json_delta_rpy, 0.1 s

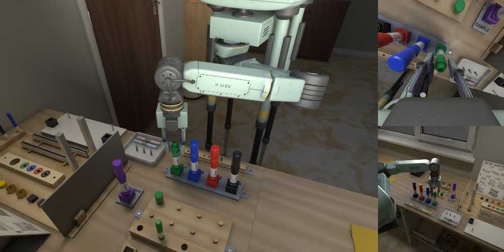R 629 22 870, 1 -1 -100, 56 -83 1, 32. Base. Camera 1020 357 1355, -64 -46 -62, -57 82 -2

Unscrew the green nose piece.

{"arm": {"position": {"x": -0.1, "y": -0.8, "z": -0.4}, "rotation": {"roll": 0.2, "pitch": 0.1, "yaw": -12.2}}}
